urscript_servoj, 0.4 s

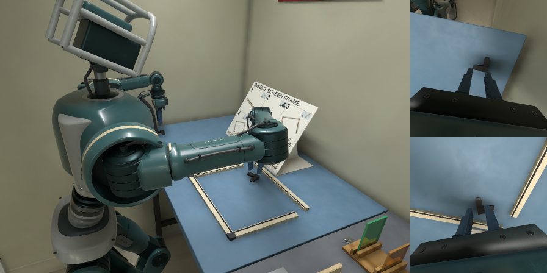R joints 96 13 -103 77 -81 80 -144, 511 -31 905, 0 0 -100, -44 90 0, 27. L joints 115 106 -109 117 86 -98 8, 288 494 932, 1 0 -100, 7 100 1, 27. Torso joints 358. Base. Camera 7 -715 1436, 36 82 -44, 92 -40 1
servoj([1.6804, 0.2345, -1.8021, 1.3425, -1.4208, 1.3995, -2.5122]) # right
rq_move(192) # right
servoj([2.0129, 1.8533, -1.8949, 2.0370, 1.5027, -1.7069, 0.1311]) # left
rq_move(191) # left
set_torso([0.358])
set_base([0.000, 0.000, 0.0000])

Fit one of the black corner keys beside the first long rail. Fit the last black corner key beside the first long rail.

servoj([1.9694, 1.9044, -1.9195, 1.9941, 1.4521, -1.6388, 0.1050]) # left
